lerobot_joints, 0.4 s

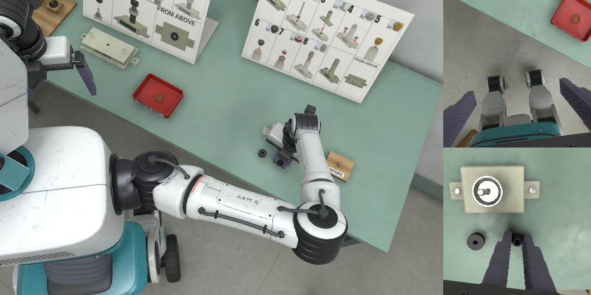R joints 64 124 -95 114 -87 61 -148, 157 -582 15, -1 0 -100, -70 -72 1, 17. L joints 118 7 -81 100 -60 96 -83, 302 -39 285, 0 0 -100, 0 -100 0, 128. Torso joints 329. Base. Camera -147 -298 1044, 34 -10 -94, -14 -99 6
{"right_j1.pos": 64.2, "right_j2.pos": 124.4, "right_j3.pos": -94.7, "right_j4.pos": 114.0, "right_j5.pos": -87.1, "right_j6.pos": 60.6, "right_j7.pos": -147.5, "right_grip.pos": 13, "left_j1.pos": 117.7, "left_j2.pos": 6.8, "left_j3.pos": -80.8, "left_j4.pos": 100.2, "left_j5.pos": -60.5, "left_j6.pos": 96.3, "left_j7.pos": -82.7, "left_grip.pos": 100, "t1.pos": 329.4, "forward.pos": 0.0, "left.pos": 0.0, "turn_left.pos": 0.0}

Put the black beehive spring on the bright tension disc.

{"right_j1.pos": 64.0, "right_j2.pos": 125.6, "right_j3.pos": -92.4, "right_j4.pos": 114.7, "right_j5.pos": -86.0, "right_j6.pos": 62.5, "right_j7.pos": -148.0, "right_grip.pos": 9, "left_j1.pos": 117.7, "left_j2.pos": 6.9, "left_j3.pos": -80.8, "left_j4.pos": 100.3, "left_j5.pos": -60.4, "left_j6.pos": 96.3, "left_j7.pos": -82.6, "left_grip.pos": 100, "t1.pos": 329.4, "forward.pos": -0.2, "left.pos": 0.0, "turn_left.pos": 0.0}
